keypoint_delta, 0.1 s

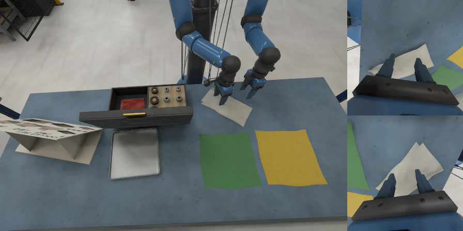R 214 706 462, 0 100 -6, -30 6 95, 53. L 361 706 497, -9 99 -11, 29 -8 -95, 54. Base. Camera 788, -3 89 46, 100 4 0

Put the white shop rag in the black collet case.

R502503485519502507495500507 L487504502516503502491499503 B500500500
